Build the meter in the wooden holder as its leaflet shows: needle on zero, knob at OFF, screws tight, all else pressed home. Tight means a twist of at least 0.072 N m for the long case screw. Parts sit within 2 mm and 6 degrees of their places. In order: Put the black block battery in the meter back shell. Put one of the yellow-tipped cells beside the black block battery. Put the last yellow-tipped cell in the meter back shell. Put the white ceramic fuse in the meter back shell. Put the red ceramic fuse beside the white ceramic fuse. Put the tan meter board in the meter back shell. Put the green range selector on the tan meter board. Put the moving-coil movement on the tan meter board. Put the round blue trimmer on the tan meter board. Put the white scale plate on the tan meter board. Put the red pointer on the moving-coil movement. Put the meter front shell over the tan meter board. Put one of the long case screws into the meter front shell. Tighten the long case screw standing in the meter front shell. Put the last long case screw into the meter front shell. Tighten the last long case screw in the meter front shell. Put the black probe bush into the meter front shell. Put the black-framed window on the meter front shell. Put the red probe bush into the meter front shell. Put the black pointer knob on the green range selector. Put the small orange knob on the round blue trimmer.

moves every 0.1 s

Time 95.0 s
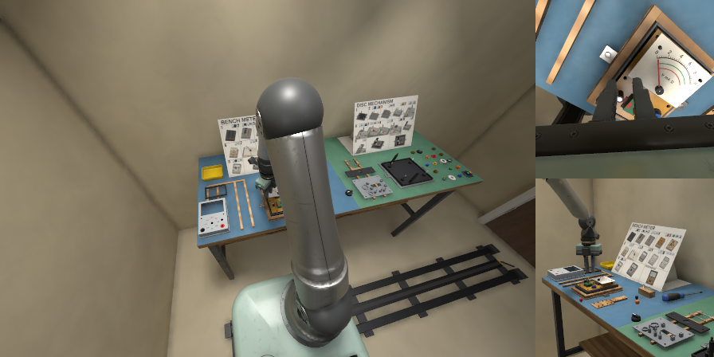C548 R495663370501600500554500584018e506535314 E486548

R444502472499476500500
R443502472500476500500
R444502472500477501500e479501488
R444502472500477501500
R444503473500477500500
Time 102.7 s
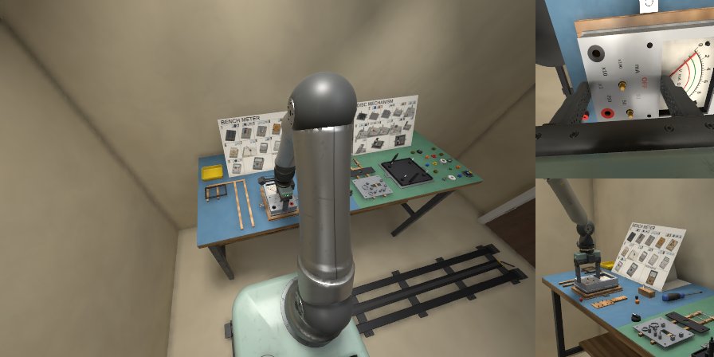C548 R514668366500600500476500597084e518534316 E486548

hold
hold
hold
R500500500
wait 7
R500500500500500500510
R500500500500500500507
hold
hold
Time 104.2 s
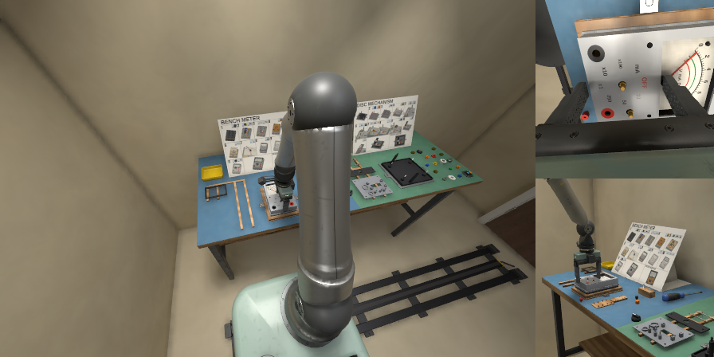C548 R514668366500600500476500597091e518534316 E486548

R500498500
R500490500
R503482504500499500500
R511479519500497500500
R519483535500495500500
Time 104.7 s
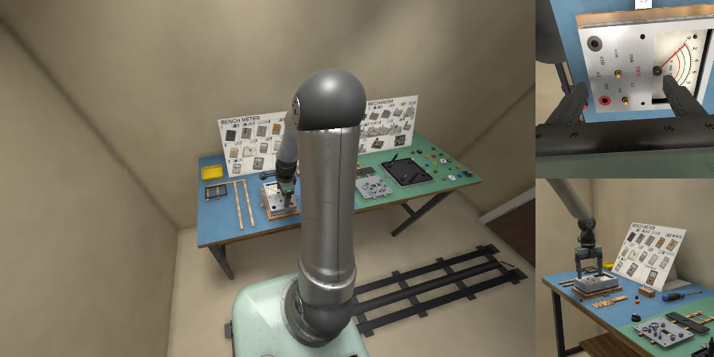C548 R516662369500600500474500596091e520532313 E486548

R525493547500494500500
R529500553500493500500
R531503555500492500500
R530504554500492500500
R529504553501493500500
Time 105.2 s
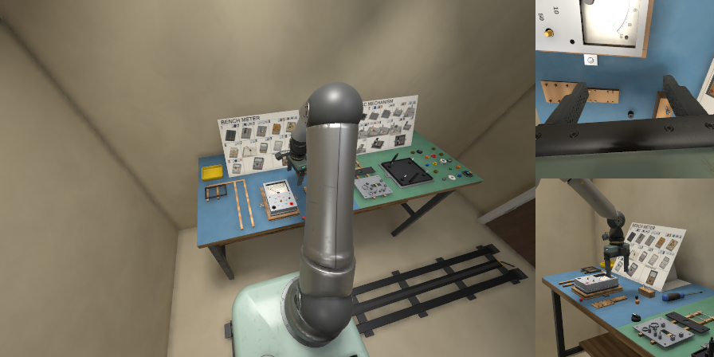C548 R531660398500600499461501592091e528543329 E486548

R527504551501494500500
R524504543501494500500
R518507534501495500500
R511510521501497500500
R505511510e500512509
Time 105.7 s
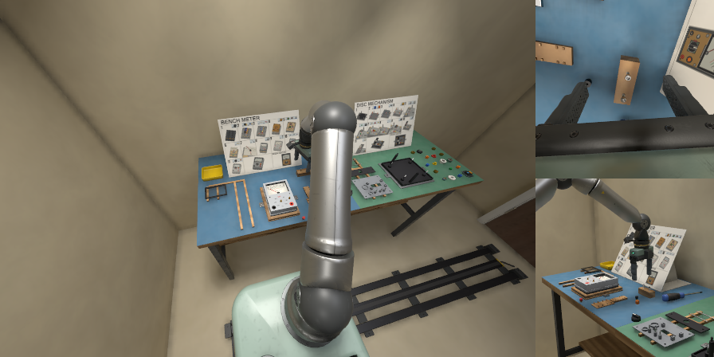C548 R542663418500600500452500588091e535557342 E486548

R502507503
R500502501500500500500
hold
hold
R500502499500500500460
